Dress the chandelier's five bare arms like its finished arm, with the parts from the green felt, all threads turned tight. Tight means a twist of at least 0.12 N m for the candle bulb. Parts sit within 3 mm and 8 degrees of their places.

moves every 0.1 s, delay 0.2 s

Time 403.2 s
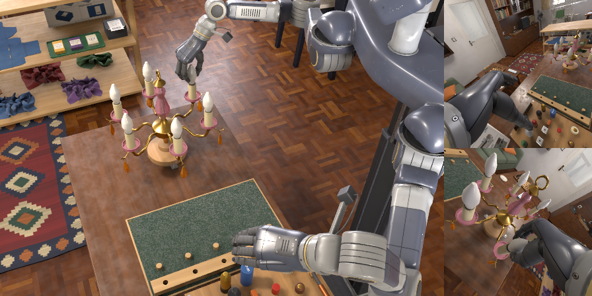C546 R472746571500600505415502447025t514526624i524566625m506566625r490543556l478542551e568702602 L521698373493591541597516480096t515512623i521394624m504394625r487393622l472396602e586720363

R501497498500542502500t504522493i498488496m500488495
R501497498500543503500t504522493
R501497498501545503500
R500497498501548502500e457496493
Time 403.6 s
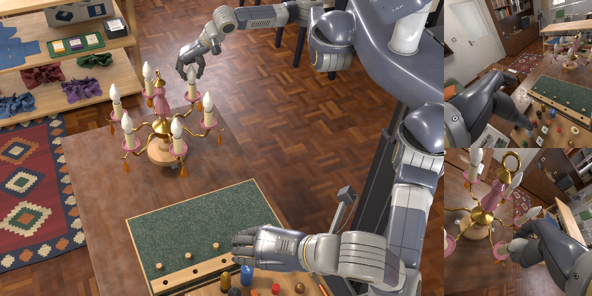C546 R472746571500600504400500508025t514526624i524567625m506567626r490543556l478542551e569702603 L521698373493591541597516480096t515512623i521394624m504394625r487393622l472396602e586720363

R500497499501552503500
R500497499501554503500e445501482
R500497499501554502500e446486479
R500497499501547501500t503512497i499493498m500493497e455472480
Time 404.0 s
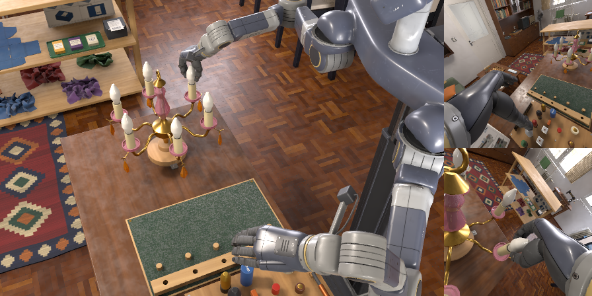C546 R472746571499600503432497573025t514527624i523567625m507567626r490543556l478542551e553701599 L522698373493591541597516480096t515512623i521394624m504394625r487393622l472396602e586720363

R501496499502534501500t500501500i500499500m500499500e468472484
R501496500502516501500t500499500i500501500m500501500e484473490
R501496500501497500500t500497500i500502500m500502500e499470498
R501497500500479499500t501497500i500503500m500503500e513474506
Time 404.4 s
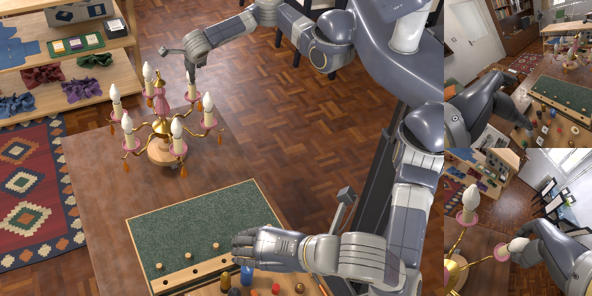C546 R472746571499600503493496600026t514527624i523568626m507568626r490543556l478542551e535693591 L521698373493591541597516480096t515512623i521394624m504394625r487393622l472396602e587720363

R501499500500461498500t501496500i500504500m500505499r500499502l500499501
R502500501501450497500r500498504l500499504
R502499501501446498500m500502499r500498507l500499503
R501499500500448498500l501499505e550502516
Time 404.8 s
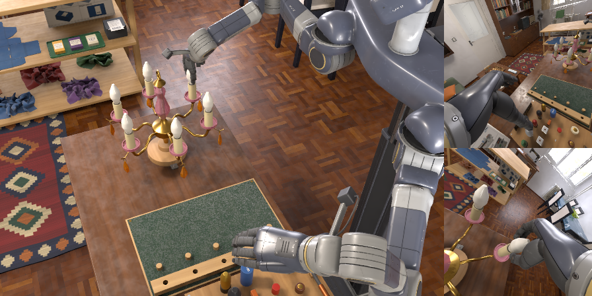C546 R472745571499600504464496593034t514523624i524572626m507572626r490543556l478541551e541683594 L522698372493591542597516480096t515512623i521394624m504394625r487393622l472396602e587720363

R501499500500453498500m500499500l500500503
R501499500500456498500r500500502l500500503e534501506
R501500501500459499500r500500502
R501499502500462500500r500500502
